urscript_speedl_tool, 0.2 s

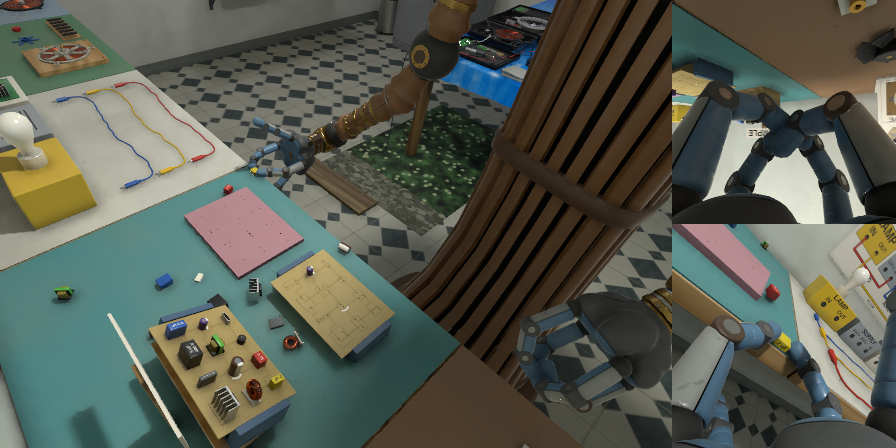R -170 642 845, -74 0 -68, -68 0 74, 16, tips 0 -17 179, 138 0 165, 0 19 178, -134 0 167. L 293 518 231, -75 64 -17, 60 54 -59, 0, tips 0 -3 135, 8 6 152, -2 -6 153, -6 7 153. Base. Camera 652, 4 70 71, 100 -6 0

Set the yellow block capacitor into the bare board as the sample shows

speedl(in_tool([0.000, 0.000, 0.000, 0.00, 0.00, 0.00]), a=5) # right
rq_move(254) # right
set_thumb([0.000, 0.000, 0.000]) # right
set_index([-0.009, 0.000, 0.003]) # right
set_middle([0.000, 0.000, 0.000]) # right
set_ring([0.000, 0.000, 0.000]) # right
speedl(in_tool([0.000, 0.000, 0.000, 0.00, 0.00, 0.00]), a=5) # left
rq_move(255) # left
set_thumb([0.000, 0.000, 0.000]) # left
set_index([0.000, 0.000, 0.000]) # left
set_middle([0.000, 0.000, 0.000]) # left
set_ring([0.000, 0.000, 0.000]) # left
set_base([0.000, 0.000, 0.00])
